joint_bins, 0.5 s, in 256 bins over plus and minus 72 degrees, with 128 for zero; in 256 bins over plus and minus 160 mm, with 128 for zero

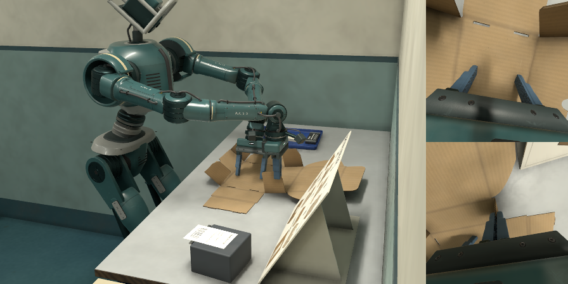R joints 80 11 -84 44 79 -84 28, 628 -126 73, 5 0 -100, 7 -100 1, 3. L joints 75 16 -95 78 87 -59 -27, 492 -37 18, 2 -36 -93, -100 -5 0, 80. Torso joints 380. Base. Camera 1124 -1503 699, -44 83 -33, 89 46 -3

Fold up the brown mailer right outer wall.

124 155 124 187 120 133 161 9 128 128 128 127 128 128 128 186 128 128 128 128
